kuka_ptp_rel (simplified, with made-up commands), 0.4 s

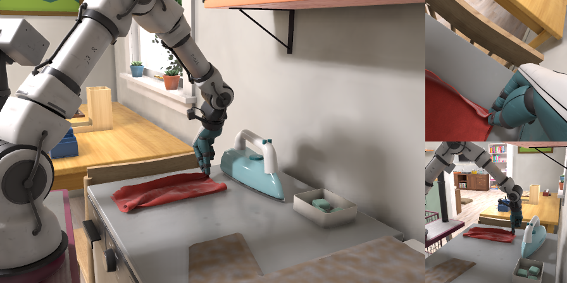R joints -30 36 -2 101 29 39 -89, 755 207 881, 2 -32 -95, -7 95 -32, 0, tips 13 40 125, 18 51 125, 7 45 63, -10 43 56. Camera 358 -849 1288, 35 89 -27, 93 -37 1

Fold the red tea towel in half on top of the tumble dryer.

PTP_REL {A1 -7.16, A2 2.87, A3 -5.91, A4 -3.59, A5 -9.12, A6 3.08, A7 7.59}
